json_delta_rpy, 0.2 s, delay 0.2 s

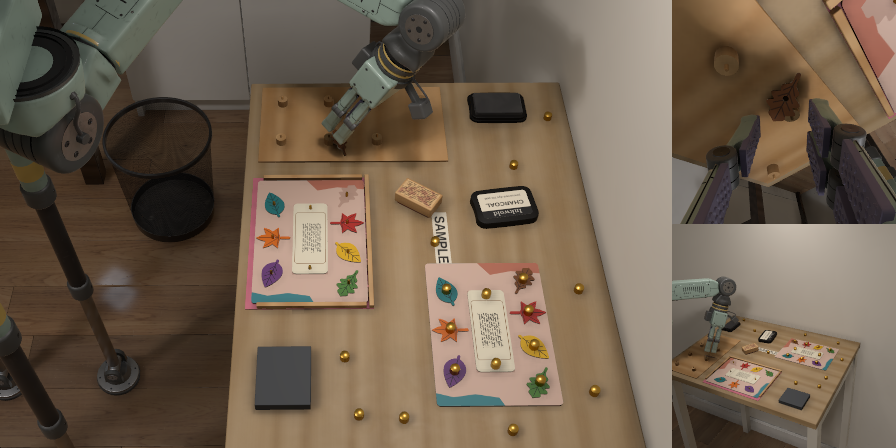R 625 131 51, -44 12 -89, -60 -77 19, 36. Base. Camera 602 -820 1016, 0 61 -79, 100 0 0

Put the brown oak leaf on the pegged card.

{"arm": {"position": {"x": -4.4, "y": 1.5, "z": -8.0}, "rotation": {"roll": 0.0, "pitch": 0.0, "yaw": -0.3}}}
